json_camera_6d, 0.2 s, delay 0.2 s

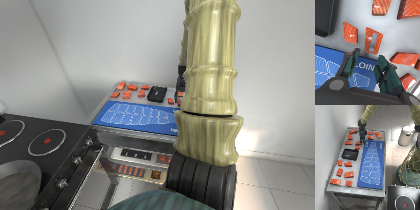R 158 -36 885, 0 76 65, 98 12 -14, 50. Base. Head -59 40. Camera 625, 0 -76 -65
{"arm": {"position": [0.158, -0.036, 0.885], "rotation": [0.189, -0.638, 0.747, 0.982, 0.122, -0.144], "gripper": 0.050}, "base": [0.000, 0.000, 0.000], "head": [-1.032, 0.705]}

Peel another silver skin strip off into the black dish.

{"arm": {"position": [0.160, -0.024, 0.902], "rotation": [0.177, -0.639, 0.749, 0.984, 0.115, -0.134], "gripper": 0.050}, "base": [0.000, 0.000, 0.000], "head": [-1.031, 0.705]}
